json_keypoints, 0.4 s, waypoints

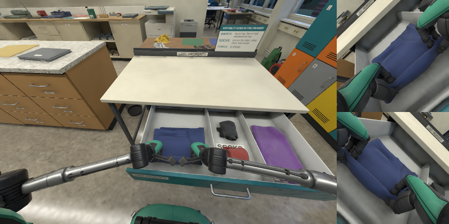R 389 -84 673, -12 1 -99, 97 20 -11, 2, tips 21 33 124, 21 51 126, 7 49 125, -13 47 122, -28 88 110. L 382 88 674, -12 -2 -99, -98 13 11, 3, tips 14 -33 125, 21 -51 126, 2 -50 126, -12 -47 121, -28 -49 110. Base. Head 6 36. Camera 172 9 1231, 68 8 -73, 10 -100 -2
{"right": {"points": [402.6, -85.3, 792.0, 377.9, -86.2, 674.0, 399.6, -81.9, 671.5], "thumb": [21.2, 32.8, 124.4], "index": [21.2, 50.8, 125.7], "middle": [7.2, 49.2, 125.0], "ring": [-12.5, 47.4, 121.5], "little": [-28.2, 87.8, 109.7]}, "left": {"points": [396.2, 90.5, 793.2, 370.8, 89.4, 675.4, 393.4, 86.4, 672.8], "thumb": [14.0, -32.8, 125.1], "index": [21.0, -51.0, 125.8], "middle": [1.7, -50.5, 126.3], "ring": [-12.4, -46.6, 121.2], "little": [-27.8, -49.4, 109.6]}, "base": [0.0, 0.0, 0.000], "head": [0.099, 0.620]}

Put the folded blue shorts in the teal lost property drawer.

{"right": {"points": [403.8, -83.4, 791.7, 346.0, -91.6, 678.6, 428.3, -75.2, 667.1], "thumb": [14.1, 3.9, 123.2], "index": [20.4, 86.2, 124.4], "middle": [4.3, 85.2, 124.8], "ring": [-14.9, 85.0, 122.6], "little": [-27.4, 88.9, 109.7]}, "left": {"points": [397.3, 89.7, 793.0, 339.4, 93.4, 680.0, 421.5, 82.4, 668.5], "thumb": [15.1, -3.6, 123.7], "index": [20.2, -83.6, 125.0], "middle": [4.0, -84.0, 125.1], "ring": [-12.4, -84.6, 122.0], "little": [-28.0, -86.8, 109.4]}, "head": [0.097, 0.621]}
